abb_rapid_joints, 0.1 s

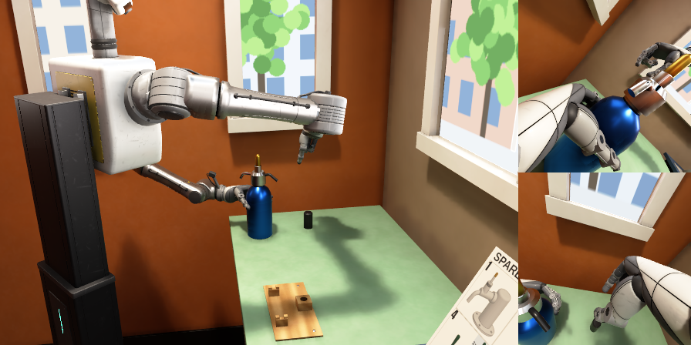R joints 66 50 -73 93 79 -38 27, 711 -100 1054, -16 26 -95, 81 58 2, 20, tips 14 25 134, 16 76 135, 7 47 80, -11 43 71. L joints 29 33 -71 82 47 18 79, 589 -4 895, -8 -98 -17, -100 8 0, 90, tips 9 5 134, 25 -101 136, 7 -102 136, -11 -103 131. Torso joints 884. Base. Camera -555 -1196 1564, 66 68 -32, 71 -70 -3
T_ROB_R: MoveAbsJ [65.6,49.5,-73.4,93.5,79.1,-37.8,26.7], vmax, fine, tool0;
T_ROB_R: g_MoveTo 19.8;
T_ROB_R: Set_thumb [14.5,25.5,134.0];
T_ROB_R: Set_index [16.1,76.2,135.4];
T_ROB_R: Set_middle [6.6,46.7,80.2];
T_ROB_R: Set_ring [-10.6,43.5,71.1];
T_ROB_L: MoveAbsJ [28.9,32.8,-71.2,81.6,47.0,18.0,79.4], vmax, fine, tool0;
T_ROB_L: g_MoveTo 89.9;
T_ROB_L: Set_thumb [9.5,4.9,134.4];
T_ROB_L: Set_index [24.9,-100.7,135.7];
T_ROB_L: Set_middle [6.5,-101.7,135.6];
T_ROB_L: Set_ring [-11.1,-102.6,131.2];
Set_torso [883.7];
Set_base [0.0,0.0,0.0];

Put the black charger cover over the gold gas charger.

T_ROB_R: MoveAbsJ [65.4,45.8,-75.1,86.3,81.9,-37.7,12.4], vmax, fine, tool0;
T_ROB_R: g_MoveTo 19.3;
T_ROB_R: Set_thumb [14.8,25.9,134.0];
T_ROB_R: Set_index [16.0,75.6,135.3];
T_ROB_R: Set_middle [6.4,47.2,80.0];
T_ROB_R: Set_ring [-10.6,43.8,70.4];
T_ROB_L: MoveAbsJ [28.9,32.8,-71.4,81.4,46.9,18.2,79.4], vmax, fine, tool0;
T_ROB_L: g_MoveTo 74.7;
T_ROB_L: Set_thumb [13.5,-27.1,137.4];
T_ROB_L: Set_index [23.1,-76.6,135.6];
T_ROB_L: Set_middle [5.8,-90.6,135.5];
T_ROB_L: Set_ring [-10.9,-96.7,132.2];
Set_base [0.0,-0.1,0.0];
